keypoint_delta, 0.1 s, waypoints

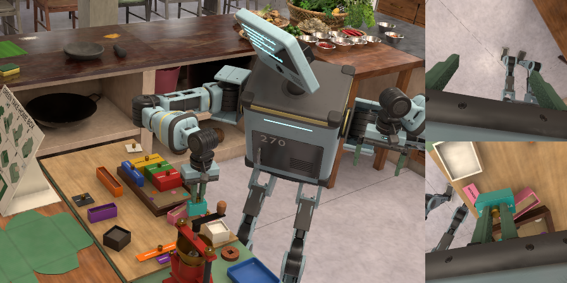R 42 961 1372, 0 100 1, -93 0 -37, 13. L 561 772 1337, -1 100 -1, -94 0 33, 110. Base. Camera 1875, 5 48 88, 100 -9 0

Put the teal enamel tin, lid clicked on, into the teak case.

R490490540489500487511500513 L498500498502501502501500502 B500500500
